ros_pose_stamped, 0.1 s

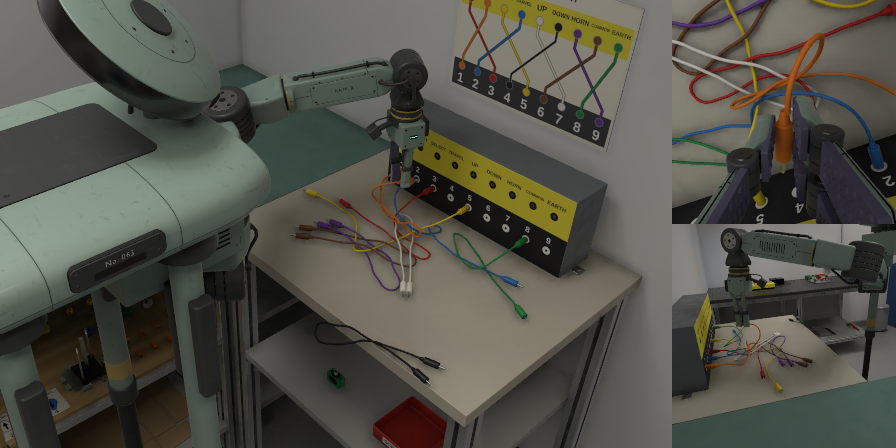R 771 70 137, 4 -2 -100, 41 91 -1, 11. Base. Camera -312 -833 997, 57 58 -58, 73 -68 3
pose: {position: {x: 0.7709, y: 0.0701, z: 0.1373}, orientation: {x: 0.209, y: 0.978, z: -0.008, w: 0.021}}
gripper: {position: 0.0115}
base: {forward: 0.0000, left: 0.0000, turn_left: 0.000}

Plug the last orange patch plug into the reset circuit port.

pose: {position: {x: 0.8044, y: 0.1129, z: 0.1525}, orientation: {x: 0.070, y: 0.997, z: -0.001, w: 0.022}}
gripper: {position: 0.0000}
